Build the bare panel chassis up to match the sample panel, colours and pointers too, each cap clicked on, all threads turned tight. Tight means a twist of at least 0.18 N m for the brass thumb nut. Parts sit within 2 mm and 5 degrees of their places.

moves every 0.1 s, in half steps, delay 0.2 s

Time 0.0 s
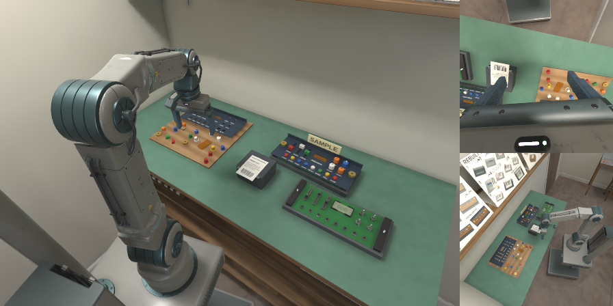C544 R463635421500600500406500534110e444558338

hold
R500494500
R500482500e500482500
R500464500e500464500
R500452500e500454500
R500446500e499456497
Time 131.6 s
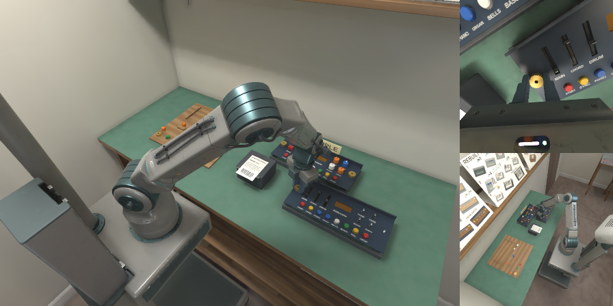C544 R550693402500600500543500410023e505575357

R497502501500612500500
R497502501500614500500
R497502501499616502500
R497502501499616502500
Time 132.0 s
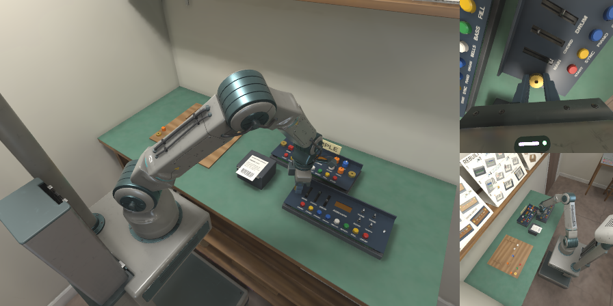C544 R550693402500600500469500405023e502571365

R499502502497616501500
R499502502497616501500
R499502502499616502500
R499502502499614502500
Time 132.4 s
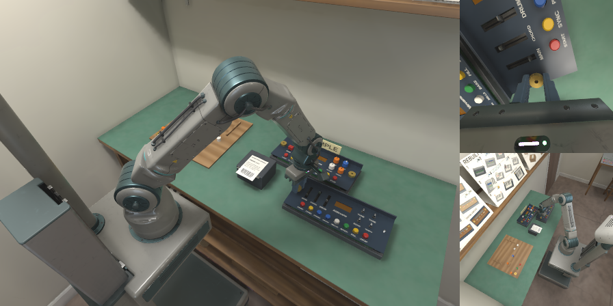C544 R550693402500600500408500460023e499569374

R499502502499614502500
R499502502499616502500
R501502503499616502500
R502502501499614502500
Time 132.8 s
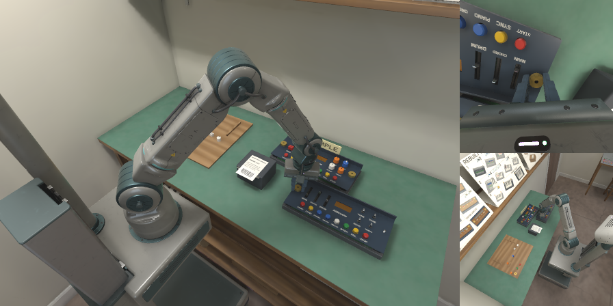C544 R549693402500600500409500541023e496568382

R502502501499614502500
R502502501499616502500
R502502501497616501500
R503502499498616499500
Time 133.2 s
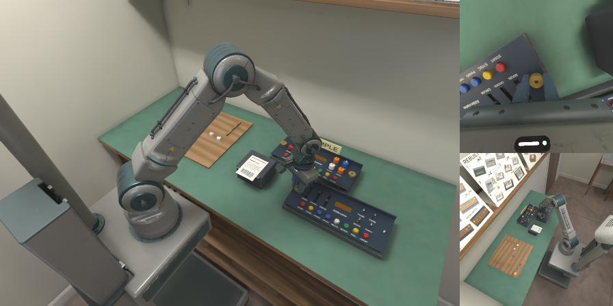C544 R549693403500600500469500595023e494568391

R503502499498616499500
R503502499498614499500
R503502499498614499500
R504502497498616499500
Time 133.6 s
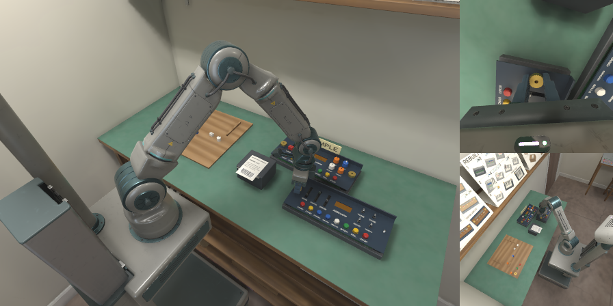C544 R549693403500600501550500587023e491570400

R502502496497616501500
R502502496497616501500
R502502496497616501500
R502502496497598501500
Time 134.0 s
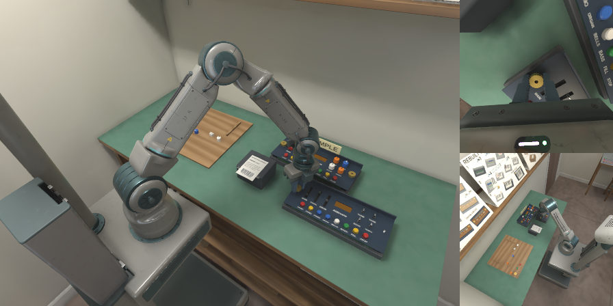C544 R549693403500600501598500520023e488573408

R502502496497554501500
hold
hold
R502502496498548499500
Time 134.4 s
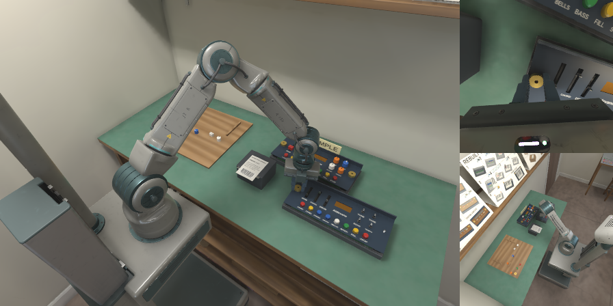C544 R549694403500600501597500476023e487575413

R502502496498594499500
R502502496498614499500
R502502496498606499500
R500502496497568501500
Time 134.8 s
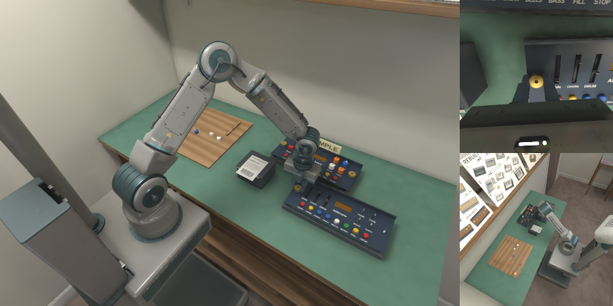C544 R549694403500600501571500430023e485578419

hold
R500502496498506499500
hold
hold
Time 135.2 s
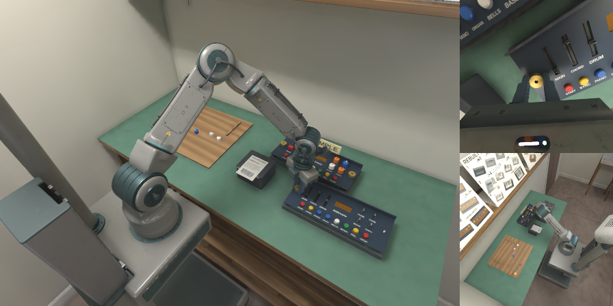C544 R549694403500600501547500412023e484580422

R500500500500500500500
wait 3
R500500500500500500510
R500500500500500500508
hold
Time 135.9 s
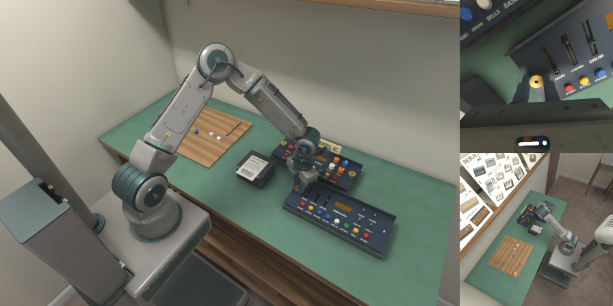C544 R549694403500600501546500411023e484580422

hold
R501500498500496500500
R499500497499464502500
R499502497499422502500
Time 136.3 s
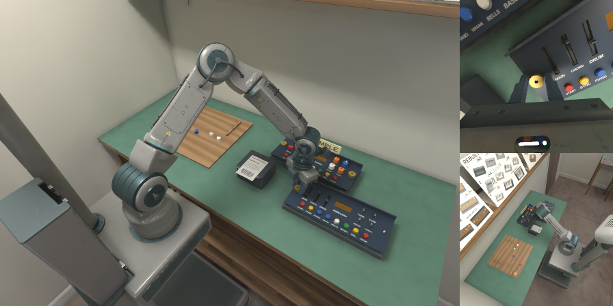C544 R549694403500600501546500411031e484580422

R500502500500398500500
R501500498501394498500
R500500500500394500500
R500500500500394500500
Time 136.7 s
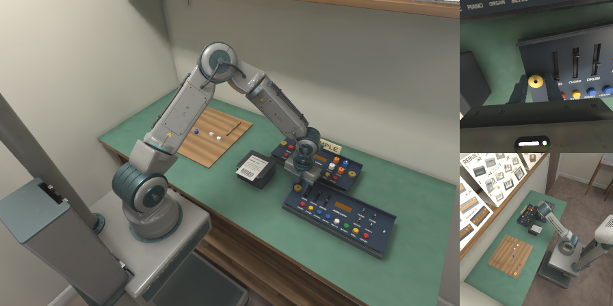C544 R549694403500600500587500450031e486576415

R499500502502394501500
R498500499502392501500
R500498500502392501500
R500500500500394500500
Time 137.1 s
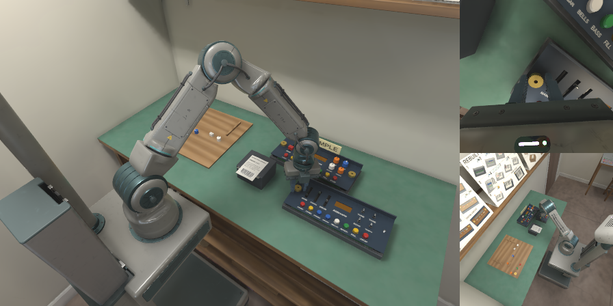C544 R549694403500600500597500526031e489572407

R500500500500394500500
R500500500500394500500
R500498500500394500500
R499500502502394501500
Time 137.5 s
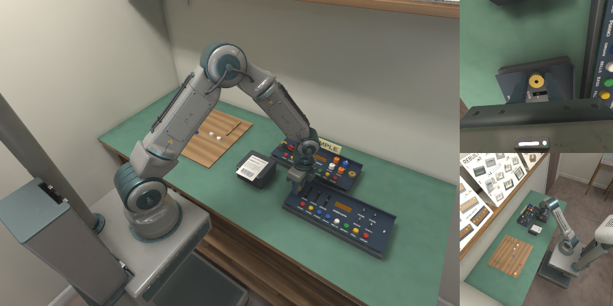C544 R549694403500600500550500587031e491570399

R500500500502394501500
R500500500500394500500
R500500500500392500500
R499500502500392500500
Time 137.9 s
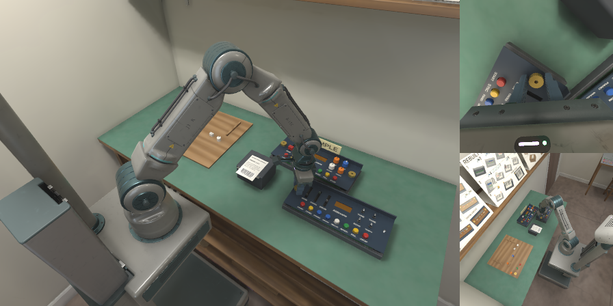C544 R550694402500600500474500597031e494569390

R500500500500394500500
R500500500502394501500
R498500499502394501500
R500500500500394500500
